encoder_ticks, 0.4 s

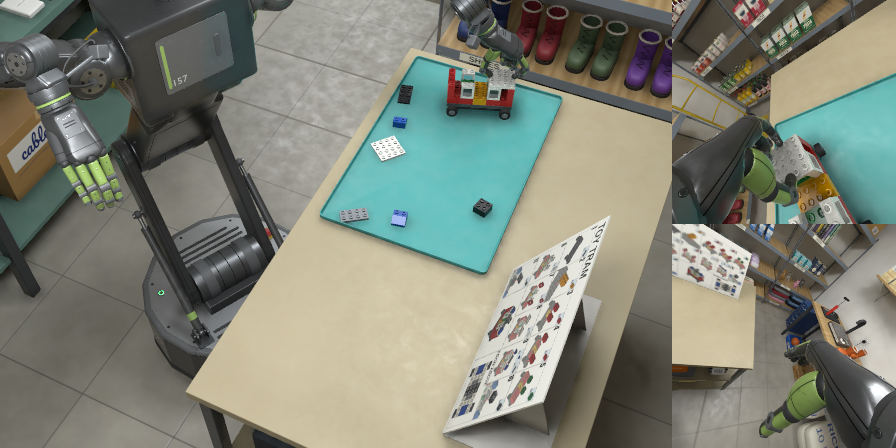R joints 6 114 31 117 -72 79 -142, 366 -327 1263, 0 0 -100, 100 0 0, 96, tips 15 -12 123, 21 106 124, 4 106 125, -13 107 122, -28 104 102. L joints 29 105 -64 91 66 -31 60, 334 675 924, -1 0 -100, -69 -72 1, 29, tips 16 -16 114, 15 -75 114, 6 -45 62, -10 -43 56, -22 -42 51. Torso joints 456. Base. Camera 1391 -532 2323, -52 34 -78, 58 81 -3
2117,3348,2403,3384,1224,2946,437,96,15,-12,123,21,106,124,4,106,125,-13,107,122,-28,104,102,2382,3238,1324,3083,2803,1696,2735,29,16,-16,114,15,-75,114,6,-45,62,-10,-43,56,-22,-42,51,456,0,0,2048

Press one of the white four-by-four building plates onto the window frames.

2118,3346,2402,3384,1224,2947,436,96,15,-12,123,21,106,124,4,106,125,-13,107,122,-28,104,102,2383,3250,1331,3093,2821,1686,2720,35,15,-12,114,14,-81,116,6,-44,74,-10,-40,66,-21,-39,60,456,0,0,2048
